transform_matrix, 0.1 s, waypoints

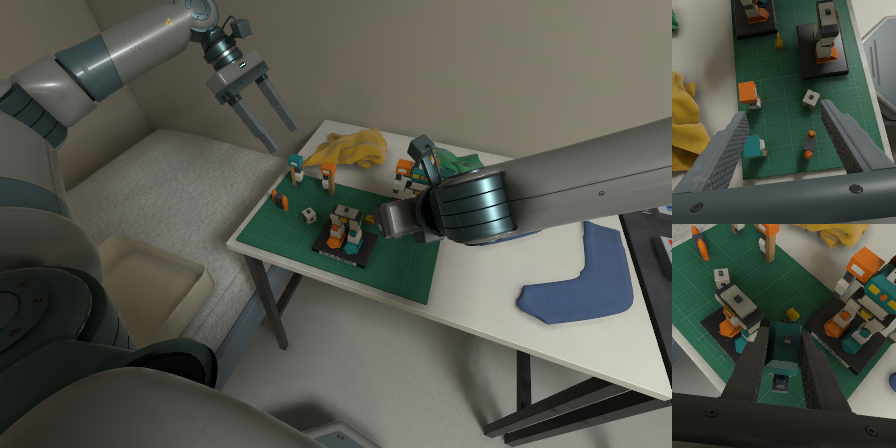R 518 155 153, 46 49 -74, 73 -68 1, 33. L 577 441 204, 8 -57 -82, -99 -14 0, 79. Camera 123 42 576, 58 33 -75, 50 -87 0
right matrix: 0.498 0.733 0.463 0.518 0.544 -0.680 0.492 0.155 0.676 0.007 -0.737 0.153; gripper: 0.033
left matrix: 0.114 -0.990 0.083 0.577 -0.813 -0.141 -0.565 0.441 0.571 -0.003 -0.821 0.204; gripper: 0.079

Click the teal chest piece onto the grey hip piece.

right matrix: 0.276 0.913 0.301 0.518 0.617 -0.408 0.673 0.181 0.737 0.000 -0.676 0.172; gripper: 0.023
left matrix: 0.115 -0.990 0.082 0.577 -0.813 -0.141 -0.565 0.441 0.571 -0.002 -0.821 0.204
